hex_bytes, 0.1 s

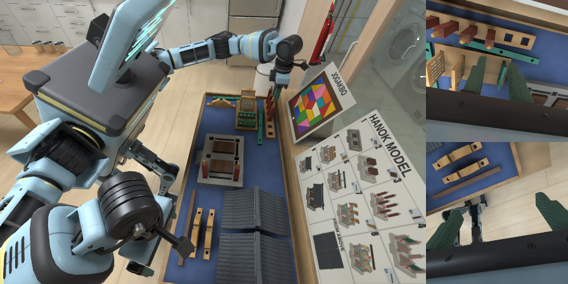R -122 476 112, 0 100 0, -28 0 -96, 110. L 269 521 704, 0 100 0, -13 0 -99, 32. Base. Camera 1506, -1 76 65, 100 1 0

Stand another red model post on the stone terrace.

80080080080080080000080F7DD85C800800800B4F800800800
